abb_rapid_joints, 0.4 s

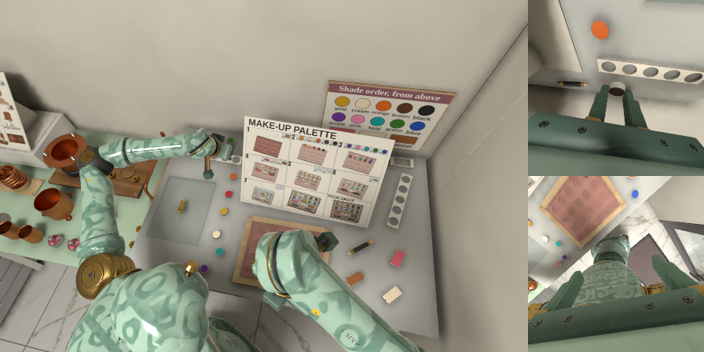R joints 151 34 -78 106 -95 143 -149, 323 -129 325, 0 0 -100, 0 -100 0, 110. L joints 119 60 -99 108 -139 93 -140, 606 333 80, 51 15 -85, -28 96 0, 24. Torso joints 208. Base. Camera 229 -190 935, 38 35 -86, 62 -78 -5
T_ROB_R: MoveAbsJ [151.4,33.6,-77.6,106.1,-94.5,143.4,-149.3], vmax, fine, tool0;
T_ROB_R: g_MoveTo 110.0;
T_ROB_L: MoveAbsJ [119.2,59.7,-99.2,108.4,-138.8,93.0,-140.1], vmax, fine, tool0;
T_ROB_L: g_MoveTo 24.2;
Set_torso [207.7];
Set_base [0.0,0.0,0.0];

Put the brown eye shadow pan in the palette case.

T_ROB_R: MoveAbsJ [151.5,33.7,-77.6,106.1,-94.6,143.5,-149.4], vmax, fine, tool0;
T_ROB_L: MoveAbsJ [122.4,56.0,-99.7,128.8,-144.7,107.7,-122.5], vmax, fine, tool0;
T_ROB_L: g_MoveTo 14.3;
Set_base [0.3,-0.2,0.0];
